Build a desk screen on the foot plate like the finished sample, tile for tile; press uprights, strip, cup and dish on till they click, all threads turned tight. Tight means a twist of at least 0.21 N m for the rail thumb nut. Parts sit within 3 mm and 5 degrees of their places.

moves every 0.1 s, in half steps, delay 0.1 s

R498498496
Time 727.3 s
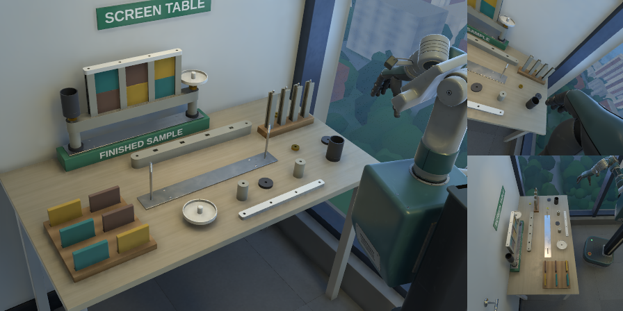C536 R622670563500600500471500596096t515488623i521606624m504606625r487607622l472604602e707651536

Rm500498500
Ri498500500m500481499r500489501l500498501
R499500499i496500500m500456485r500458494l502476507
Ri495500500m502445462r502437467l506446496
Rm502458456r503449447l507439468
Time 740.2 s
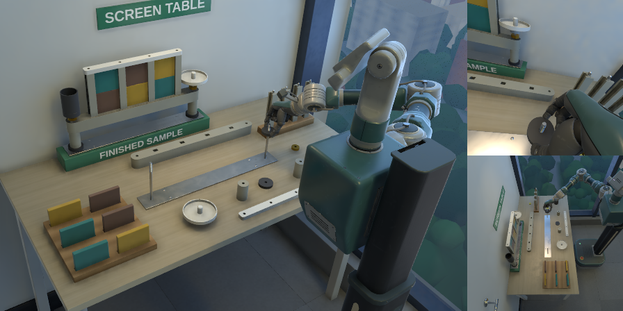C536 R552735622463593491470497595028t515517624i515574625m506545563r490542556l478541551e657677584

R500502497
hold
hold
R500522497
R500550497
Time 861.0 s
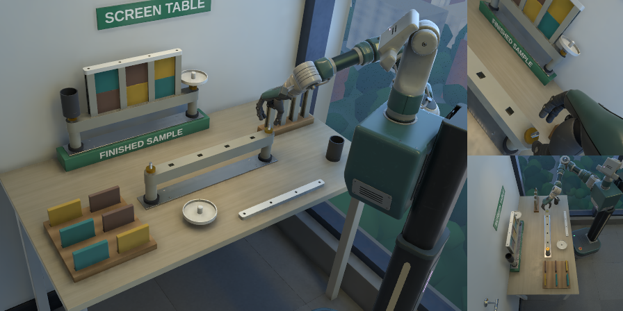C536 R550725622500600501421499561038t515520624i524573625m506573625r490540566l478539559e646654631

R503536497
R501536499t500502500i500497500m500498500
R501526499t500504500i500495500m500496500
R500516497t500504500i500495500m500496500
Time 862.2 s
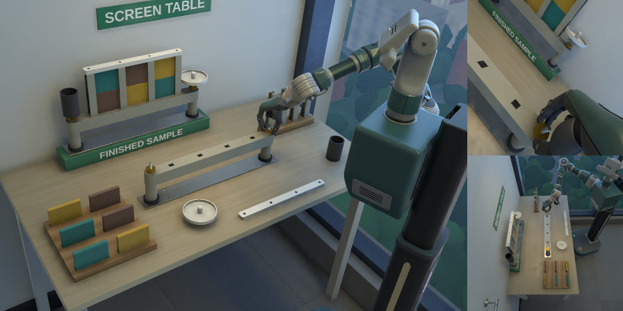C536 R550734622500600501422499562023t515525624i524562626m506564625r490540566l478539559e644658631

Rt504533488i498485494m499486494l501500497
Rt504533487i498483494m500484493r500500497
R500498500500506500500r500500497l501501498
R499498499500516500500r500500497l501501498
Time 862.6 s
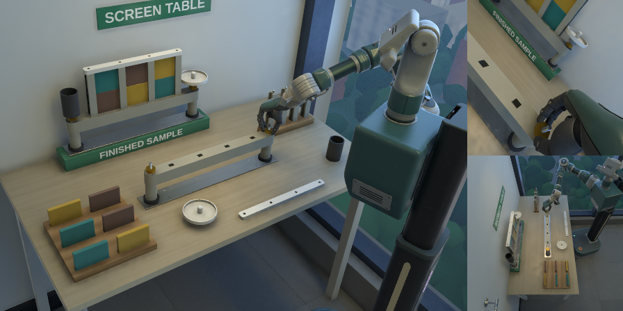C536 R550734622500600500422499562020t515528624i525561625m507564625r490540562l479539556e644658631

R499500499500524500500i496485494r500500497l500500498
R499500499500528500500m498484493l500500498
R499500499500528500500t506533487r500501497l500500498
R499500499501528499500
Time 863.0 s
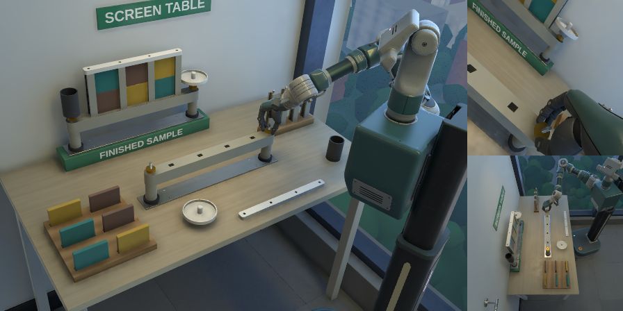C536 R550734622500600500432500573020t512527624i525560625m507564625r490540559l479540554e640658632

R500500500500528500500e470492497
R499500501500528500500t511533487r499501499l500501499
R499498501500530500500
R500500503501530499500t514533487l500501499
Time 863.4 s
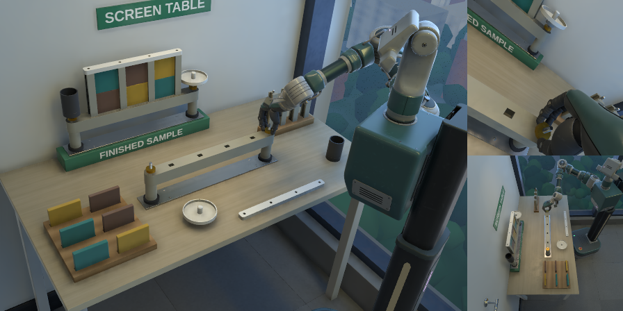C536 R550734621500600500447500585019t508528623i525559625m506564625r490541557l479540552e634657631

R501500501501526499500t516533487r500501499l500501499
R501498501501518501500
R501498501501514501500t519533487r500501499
R501498501500512500500
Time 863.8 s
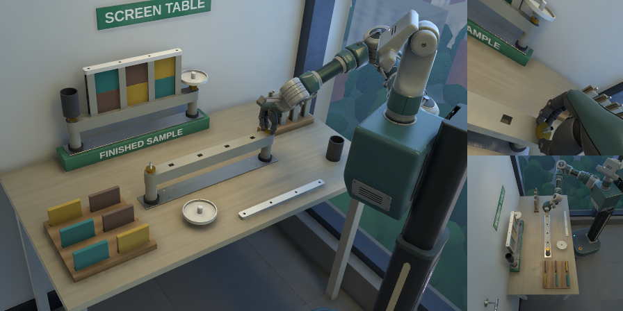C536 R550734622499600500462499593018t506528623i525558625m506564625r490542556l478542551e630657631

R501500501500512500500t520534486i496486494
R500500500500510500500
R499500499501510499500t520534485r500501500
R497500500501512499500
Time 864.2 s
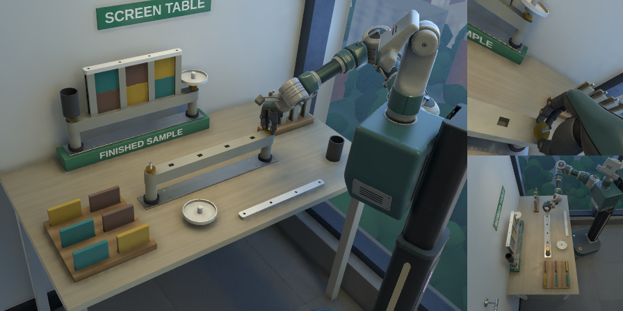C536 R550734622499600500468500595018t508528623i525560625m506563625r490542556l478542551e629657631

R497500500500512500500t521534485i495484493
R497500500500512500500
R500500497500498500500
hold
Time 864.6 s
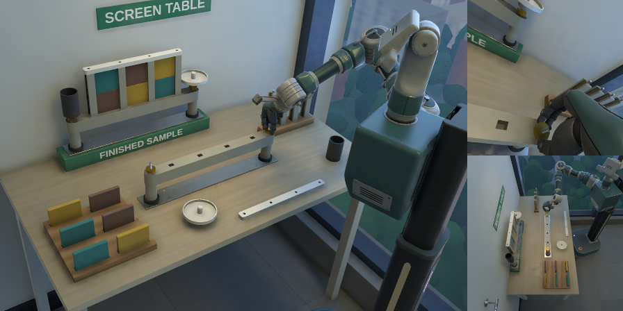C536 R550734622500600500474500597019t508527623i523560625m506562624r490543556l478542551e626657631

hold
Rt521535485i498483493
hold
Rt516525492i498488496m499490496
R497498497t504507499i498496499m500497499
R497496497t499499500i499501500m500501500
Rt500499500i499501500m500501500
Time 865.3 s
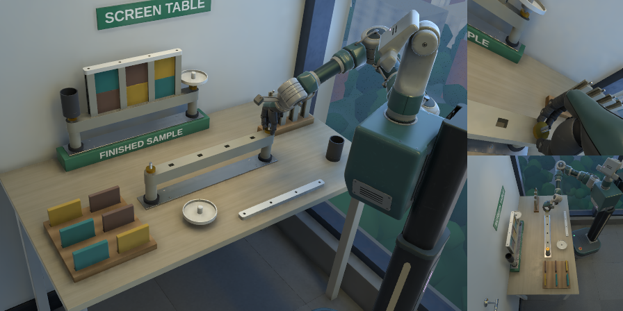C536 R550734622500600500471500596020t509527624i523561625m506563625r490543556l478542551e628657631

R498494496t501501500
R501484496t502501500i500501500m500501500
R500468497t502497500i500504500m500504500
R502442504501494499500t505492500i500511500m501511500r500498503l500498504
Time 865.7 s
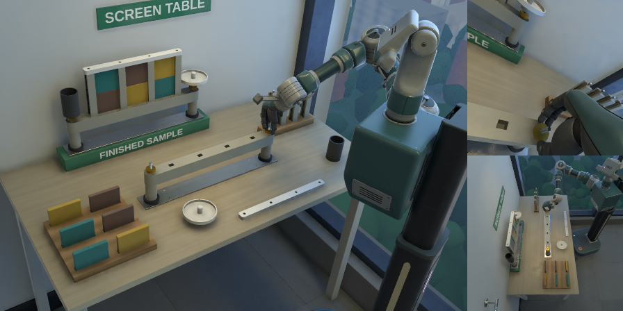C536 R550733622500600500472500596024t508524624i523563625m506564625r490543556l478542551e628657631

R502420513503490500500t505494500i501510500m500509500l500499503
R506412532501486501500t504497500m500505500r500498507l501498506
R508416553501484501500t503501500r500500504l500500503
R510434577501482501500r500500503l500500503
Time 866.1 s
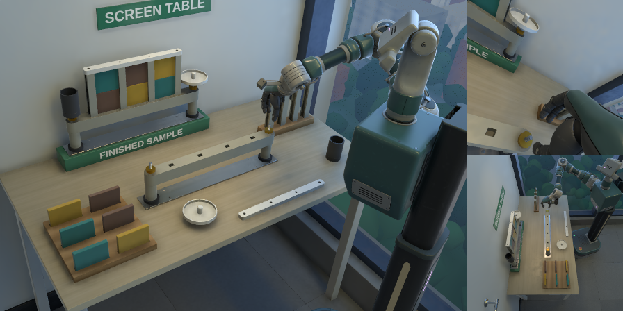C536 R550718625500600501465499594040t513519624i523573625m506574625r490541560l478540554e635651630

R512456593501482501500r500500502l500500502e562502497
R513476601503484500500r500500502e554508498
R514488603503484500500r500500502e542514498
R514498600501484501500r500500502l501500501e534518499
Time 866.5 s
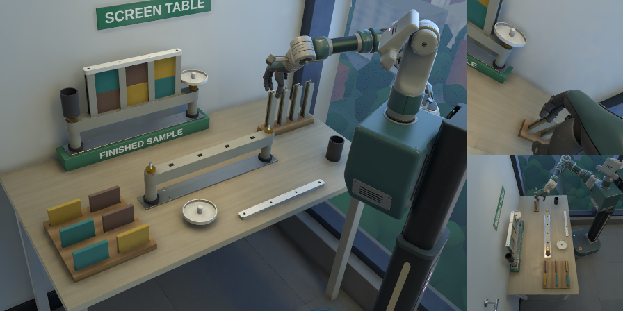C536 R553708644499600502454498589039t515520624i524574625m506574625r490541564l478540558e647651630

R514504591501486501500
R510518560503490500500r500499501l500499501
R505528527503494500500l500499501
R502520504501496501500
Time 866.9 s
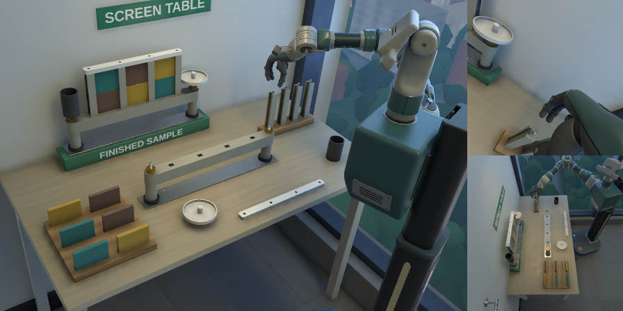C536 R556710663499600502445498584039t515520624i524574625m506574625r490541566l479540559e652654630

R500506497
hold
R500500497
R500504497
